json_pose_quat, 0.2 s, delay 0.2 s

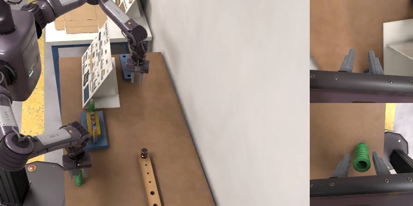R 358 -254 62, 0 0 -100, -96 -29 0, 47. L 536 282 151, 0 0 -100, -100 0 0, 29. Base. Camera 639 -1131 1401, 0 71 -70, 99 8 8
{"right": {"position": [0.358, -0.254, 0.062], "rotation": [0.001, -0.802, 0.597, 0.000], "gripper": 0.047}, "left": {"position": [0.536, 0.282, 0.151], "rotation": [0.000, 0.707, -0.707, 0.000], "gripper": 0.029}, "base": [0.000, 0.000, 0.000]}

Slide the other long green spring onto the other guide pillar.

{"right": {"position": [0.358, -0.254, 0.061], "gripper": 0.000}, "left": {"position": [0.536, 0.282, 0.152]}}
